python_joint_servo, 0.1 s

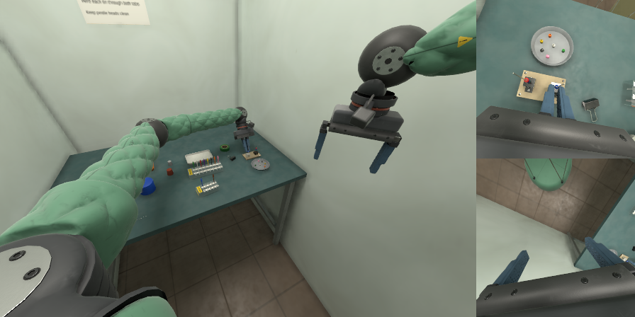R joints 142 31 -121 126 -53 68 -104, 541 -40 1151, 0 0 -100, 0 100 0, 110. L joints 81 43 -88 63 115 -93 71, 908 367 848, -32 -40 -86, -79 62 0, 7. Torso joints 615. Camera 142 42 1389, 72 36 -59, 45 -89 0
right.servo_j([2.475, 0.537, -2.108, 2.201, -0.927, 1.184, -1.820])
right.gripper.move(0.110)
left.servo_j([1.416, 0.748, -1.544, 1.093, 2.012, -1.621, 1.234])
left.gripper.move(0.007)
torso.move(0.615)

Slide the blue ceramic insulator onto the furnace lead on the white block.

left.servo_j([1.409, 0.749, -1.545, 1.097, 1.999, -1.605, 1.231])
left.gripper.move(0.005)
